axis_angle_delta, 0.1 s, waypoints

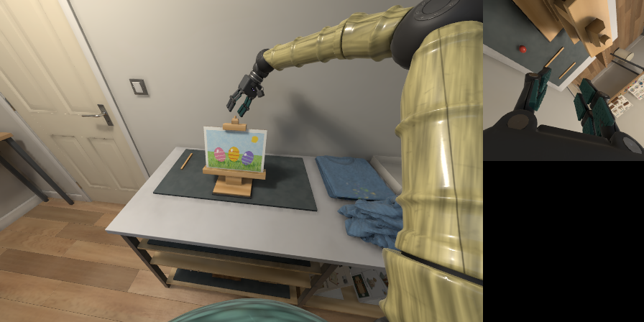R 888 -122 1149, 5 55 -83, -23 82 53, 54. Base. Camera 136 -16 1410, 79 -14 -60, -17 -98 0

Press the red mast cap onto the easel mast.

position: 1.2 0.2 -4.7; rotation: -0.06 -0.57 0.82 15.9
base: 0.0 0.0 0.0
